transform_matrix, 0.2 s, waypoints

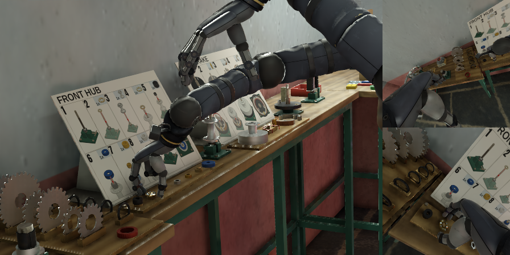R 676 53 877, 0 0 -100, 92 -39 0, 39, tips 15 20 124, 23 74 125, 6 74 125, -10 40 65, -21 39 59. L 465 353 1190, 0 0 -100, -100 0 0, 96, tips 15 12 123, 21 -106 124, 4 -106 125, -13 -107 122, -28 -104 102. Base. Camera 362 1483 1353, 14 -97 -22, -99 -13 -7
right matrix: 0.394 0.919 0.002 0.676 0.919 -0.394 0.000 0.053 0.001 0.002 -1.000 0.877; gripper: 0.039; thumb: 0.015 0.020 0.124; index: 0.023 0.074 0.125; middle: 0.006 0.074 0.125; ring: -0.010 0.040 0.065; little: -0.021 0.039 0.059
left matrix: 0.000 -1.000 0.000 0.465 -1.000 0.000 -0.001 0.353 0.001 0.000 -1.000 1.190; gripper: 0.096; thumb: 0.015 0.012 0.123; index: 0.021 -0.106 0.124; middle: 0.004 -0.106 0.125; ring: -0.013 -0.107 0.122; little: -0.028 -0.104 0.102
base: 0.000 0.000 0.000

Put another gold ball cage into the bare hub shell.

right matrix: 0.395 0.919 0.002 0.676 0.919 -0.395 0.000 0.053 0.001 0.002 -1.000 0.877; gripper: 0.041; thumb: 0.015 0.019 0.124; index: 0.023 0.075 0.125; middle: 0.006 0.075 0.125; little: -0.021 0.040 0.059
left matrix: 0.000 -1.000 0.000 0.465 -1.000 0.000 0.000 0.353 0.000 0.000 -1.000 1.190
